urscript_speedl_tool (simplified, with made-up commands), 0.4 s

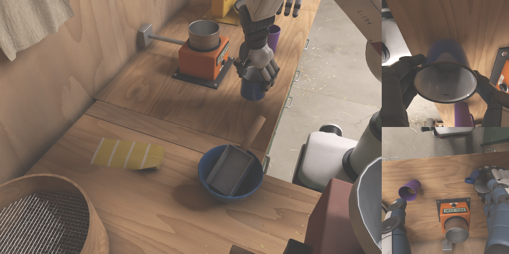R 284 394 871, 0 100 0, -41 0 -91, 126, tips 0 -75 145, 23 74 147, 0 74 147, -23 74 147. L 181 590 753, 13 98 16, -80 0 60, 75, tips 0 48 145, 23 -40 147, 0 -45 147, -23 -38 147. Camera 689, -2 73 68, 100 3 0

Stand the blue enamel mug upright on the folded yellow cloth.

right: speedl(in_tool([0.000, 0.001, 0.000, 0.00, 0.00, 0.00]), a=5)
right: rq_move(0)
right: set_thumb([0.000, 0.000, 0.000])
right: set_index([0.000, 0.000, 0.000])
right: set_middle([0.000, 0.000, 0.000])
right: set_ring([0.000, 0.000, 0.000])
left: speedl(in_tool([0.120, 0.058, -0.029, -0.07, 0.00, -0.32]), a=5)
left: rq_move(133)
left: set_thumb([0.000, 0.000, 0.000])
left: set_index([0.000, 0.000, 0.000])
left: set_middle([0.000, 0.000, 0.000])
left: set_ring([0.000, 0.000, 0.000])
